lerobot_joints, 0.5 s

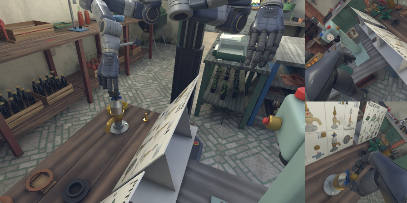R joints 45 101 -105 98 79 -42 35, 541 -138 193, -1 0 -100, 90 44 -1, 27, tips 15 26 124, 24 68 125, 6 67 125, -10 41 65, -22 39 59. L joints -36 105 60 114 -79 -104 -75, 421 293 375, 0 0 -100, -100 0 0, 96, tips 15 12 123, 21 -106 124, 4 -106 125, -13 -107 122, -28 -104 102. Torso joints 614. Base. Camera 1022 224 546, -76 -32 -56, -41 91 4
{"right_j1.pos": 45.4, "right_j2.pos": 101.0, "right_j3.pos": -104.6, "right_j4.pos": 97.6, "right_j5.pos": 78.5, "right_j6.pos": -41.7, "right_j7.pos": 35.1, "right_grip.pos": 28, "right_thumb_x.pos": 15.2, "right_thumb_y.pos": 25.7, "right_thumb_z.pos": 124.0, "right_index_x.pos": 24.1, "right_index_y.pos": 67.9, "right_index_z.pos": 125.0, "right_middle_x.pos": 5.8, "right_middle_y.pos": 67.4, "right_middle_z.pos": 125.1, "right_ring_x.pos": -10.0, "right_ring_y.pos": 40.8, "right_ring_z.pos": 65.2, "right_little_x.pos": -21.7, "right_little_y.pos": 38.9, "right_little_z.pos": 59.4, "left_j1.pos": -36.5, "left_j2.pos": 104.6, "left_j3.pos": 59.9, "left_j4.pos": 114.2, "left_j5.pos": -78.9, "left_j6.pos": -103.6, "left_j7.pos": -75.1, "left_grip.pos": 100, "left_thumb_x.pos": 15.1, "left_thumb_y.pos": 12.0, "left_thumb_z.pos": 123.1, "left_index_x.pos": 21.1, "left_index_y.pos": -105.7, "left_index_z.pos": 124.2, "left_middle_x.pos": 4.0, "left_middle_y.pos": -106.2, "left_middle_z.pos": 125.3, "left_ring_x.pos": -12.5, "left_ring_y.pos": -106.9, "left_ring_z.pos": 121.5, "left_little_x.pos": -28.1, "left_little_y.pos": -104.4, "left_little_z.pos": 102.2, "t1.pos": 613.6, "forward.pos": 0.0, "left.pos": 0.0, "turn_left.pos": 0.0}

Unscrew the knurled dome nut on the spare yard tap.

{"right_j1.pos": 30.3, "right_j2.pos": 100.8, "right_j3.pos": -105.2, "right_j4.pos": 97.3, "right_j5.pos": 61.3, "right_j6.pos": -75.6, "right_j7.pos": 98.0, "right_grip.pos": 28, "right_thumb_x.pos": 14.8, "right_thumb_y.pos": 25.1, "right_thumb_z.pos": 124.0, "right_index_x.pos": 23.3, "right_index_y.pos": 68.7, "right_index_z.pos": 125.0, "right_middle_x.pos": 5.7, "right_middle_y.pos": 66.9, "right_middle_z.pos": 125.0, "right_ring_x.pos": -10.0, "right_ring_y.pos": 39.8, "right_ring_z.pos": 65.8, "right_little_x.pos": -20.9, "right_little_y.pos": 39.5, "right_little_z.pos": 59.6, "left_j1.pos": -36.5, "left_j2.pos": 104.2, "left_j3.pos": 60.5, "left_j4.pos": 114.7, "left_j5.pos": -78.4, "left_j6.pos": -103.3, "left_j7.pos": -75.4, "left_grip.pos": 100, "left_thumb_x.pos": 15.1, "left_thumb_y.pos": 12.0, "left_thumb_z.pos": 123.1, "left_index_x.pos": 21.1, "left_index_y.pos": -105.7, "left_index_z.pos": 124.2, "left_middle_x.pos": 4.0, "left_middle_y.pos": -106.2, "left_middle_z.pos": 125.3, "left_ring_x.pos": -12.5, "left_ring_y.pos": -106.9, "left_ring_z.pos": 121.5, "left_little_x.pos": -28.1, "left_little_y.pos": -104.4, "left_little_z.pos": 102.2, "t1.pos": 617.1, "forward.pos": -0.1, "left.pos": 0.0, "turn_left.pos": 0.0}
